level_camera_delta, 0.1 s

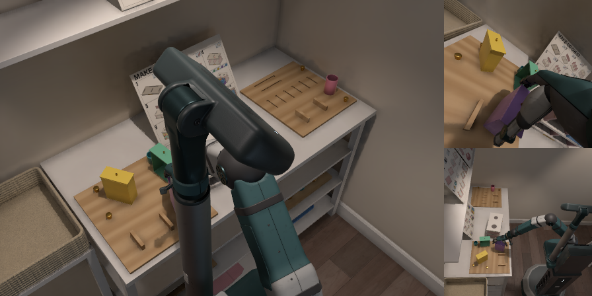R -145 1080 841, -3 100 -3, -42 2 91, 96, tips 16 -19 120, 22 115 120, 4 115 124. Base. Camera 1980, 0 73 69, 100 0 0

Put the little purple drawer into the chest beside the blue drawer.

R500500500500500500500t500500500i501502499m500500500 B500500500
